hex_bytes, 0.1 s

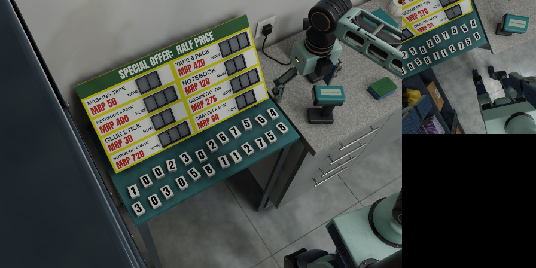R 282 888 625, 3 100 1, 93 -3 38, 138. Base. Camera 1334, 1 87 48, 100 -2 0

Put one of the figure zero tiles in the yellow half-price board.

8217B98307AF7F073D000800800800
